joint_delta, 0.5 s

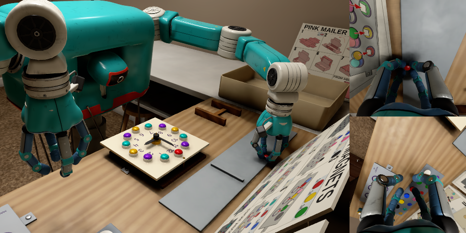R joints 73 84 -49 123 -75 98 -107, 381 -327 138, -1 0 -100, 96 -27 -1, 31, tips 0 -22 123, 22 0 123, 0 22 123, -22 0 123. L joints 89 28 -73 56 -92 88 -93, 596 120 19, 0 1 -100, -75 -67 -1, 16, tips 0 13 123, 14 0 123, 0 -16 124, -15 0 123. Torso joints 310. Base. Camera 735 -515 419, -51 73 -46, 80 60 6

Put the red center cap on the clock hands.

R500500500500500500500501t500500500i500500500m500500500r500500500 L498499499502501499501484t500495498i492500497m500510496r508500497 B500500500
